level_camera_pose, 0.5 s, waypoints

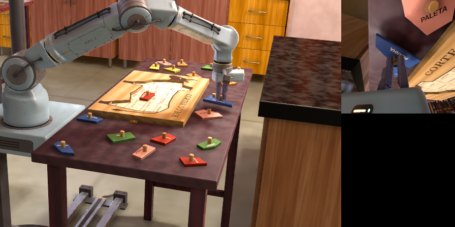R 196 528 1632, 0 100 -1, -96 0 -29, 11. Base. Camera 575, 2 35 94, 100 -5 0
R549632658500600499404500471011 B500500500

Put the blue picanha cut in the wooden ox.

R534619653500600500400500507009
